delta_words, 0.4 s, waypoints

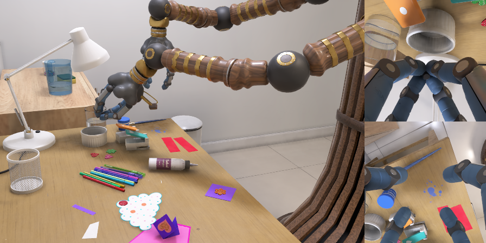R -89 380 1461, -3 100 0, 67 2 -74, 74, tips 0 -47 178, 47 0 179, -1 47 178, -46 1 179. L -261 432 1236, -67 73 14, 48 57 -67, 7, tips 0 15 179, 13 1 179, 0 -12 178, -13 1 178. Camera 547, 1 35 94, 100 -3 0

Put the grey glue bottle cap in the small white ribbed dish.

R right 0 tipaway 0 open 1t500500500i500500500m500500500r499500500 L left 8 down 8 away 1 close 7t500490495i485503491m501513492r514501491
